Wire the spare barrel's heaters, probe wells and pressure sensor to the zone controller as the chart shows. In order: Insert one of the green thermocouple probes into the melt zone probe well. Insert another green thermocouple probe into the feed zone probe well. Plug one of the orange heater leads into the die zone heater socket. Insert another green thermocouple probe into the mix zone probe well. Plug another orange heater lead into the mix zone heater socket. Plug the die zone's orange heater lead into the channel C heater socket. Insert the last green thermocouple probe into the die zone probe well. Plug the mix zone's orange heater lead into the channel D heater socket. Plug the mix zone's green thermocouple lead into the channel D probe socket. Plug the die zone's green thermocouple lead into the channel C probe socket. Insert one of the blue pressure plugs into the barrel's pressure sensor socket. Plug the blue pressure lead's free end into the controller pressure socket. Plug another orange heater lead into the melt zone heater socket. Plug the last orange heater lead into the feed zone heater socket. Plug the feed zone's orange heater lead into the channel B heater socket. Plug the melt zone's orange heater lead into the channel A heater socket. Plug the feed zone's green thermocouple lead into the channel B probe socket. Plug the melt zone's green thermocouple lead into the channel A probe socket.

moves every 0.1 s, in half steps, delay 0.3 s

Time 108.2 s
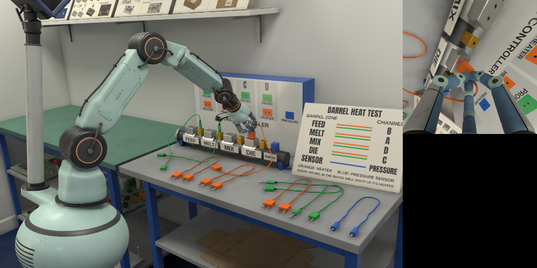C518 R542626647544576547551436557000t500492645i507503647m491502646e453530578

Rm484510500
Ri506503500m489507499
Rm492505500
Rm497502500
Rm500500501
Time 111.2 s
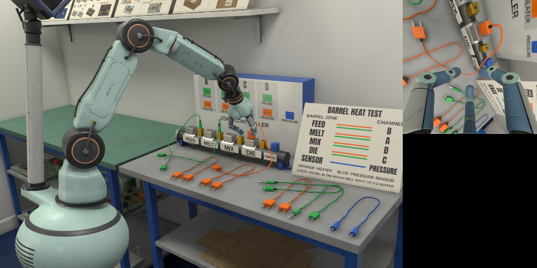C518 R538618612528590534595479477036t500473645i523513645m478513646e449521564

R525526461500570534500t500498501i502501501m498501501
R526528462497570531500t500498501i502501501
R526530462496570530500t500498501
R526534462493572528500m498501501
R525540464489572525500
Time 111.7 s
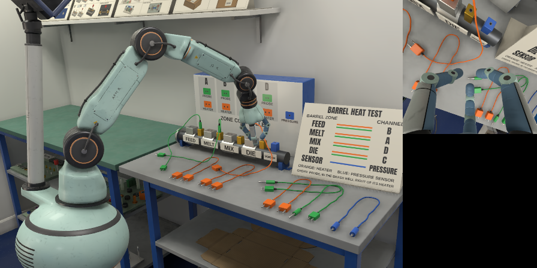C518 R544624600515596523564508424030t500476646i520512645m481511645e459529564

R525548467488570524500
R527556468486566520500
R524564471486556517500
R518568479488540514500
R510556485492522509500
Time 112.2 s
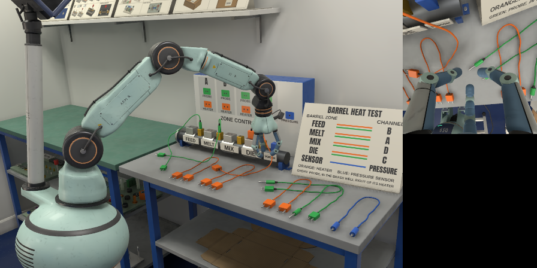C518 R551636590501600509500509400035t500474647i522513646m478513647e472543565

R505538494496510505500
R501518498
R500506500
hold
hold
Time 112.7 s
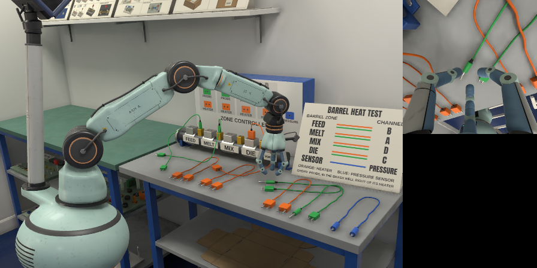C518 R554650585493600502474500404035t500474647i522513646m478513647e480554565

R500512500500498500500
R500526500500496503500
R500534500500496503500
R500534500500496500500
R498528499
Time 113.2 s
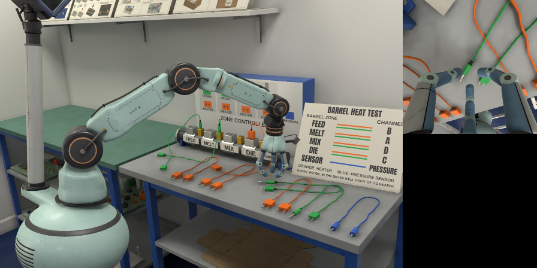C518 R554653585492600502475500403035t500474647i522513646m478513647e481556565

R498518499t500505500i497498500m504497500
R500510500
R500506500t500505500i497498500m505497500
Rt500505500i497498500m505498500
R500504500t500505500i497498500m505498500
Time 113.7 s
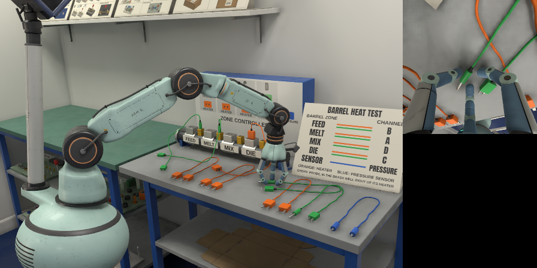C518 R554659585492600502477500403031t500477647i520512646m480511647e482558566

R500504500t500505500i496498500m505497500
R500504500t500500499m500499500
R500506500t500499500i497498501
Ri497498500
Rt500504499i498499499m506496498
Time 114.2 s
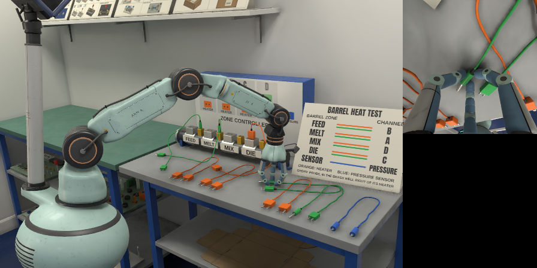C518 R554659585492600502477500403018t500483647i515509646m486509647e482559566

R499508502t500510496i492496496m513492494
Rt500515493i486492492m518490490
Rt500515493i486491491m515490491
R498504499i488490491m509491493
R498500499t500513494i489490492m505491496
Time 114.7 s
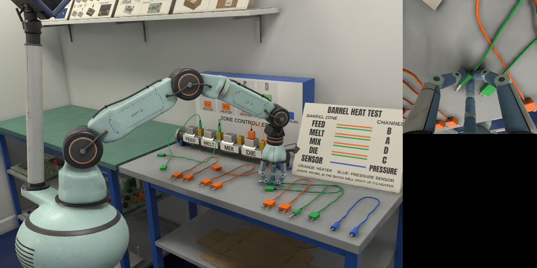C518 R554660585493600502477500403011t500484646i511508645m492507645e482559566

R498490499m504491496
R498482499i493491495m501492498
R498476499t500512494i496492496m499494499
R500478500
R502486501
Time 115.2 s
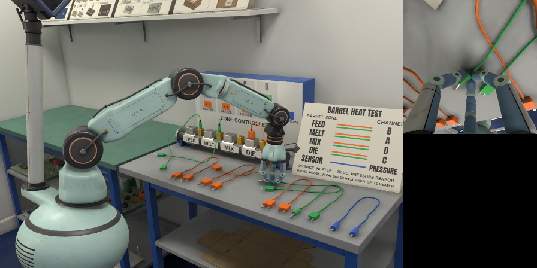C518 R554658585492600502477500403009t500484647i510507644m494506644e482558566

Ri497491497m499493499
hold
hold
R500510500t500513493i497491496m498493499
R500520500t500510495i497494497m499497500
